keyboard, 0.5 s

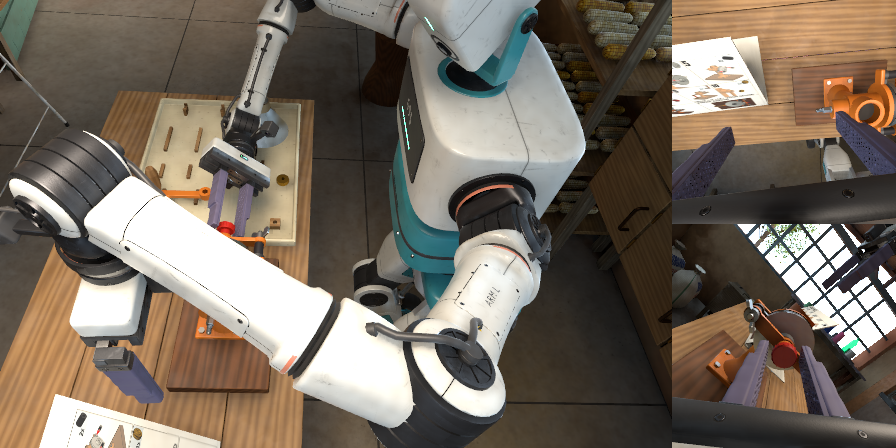R -147 676 484, 0 0 -100, -77 -64 0, 39. L -169 524 224, 0 100 0, -6 0 100, 128. Base. Camera 835, 5 80 60, 100 -6 0

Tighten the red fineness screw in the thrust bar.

R> w1 k1 j34
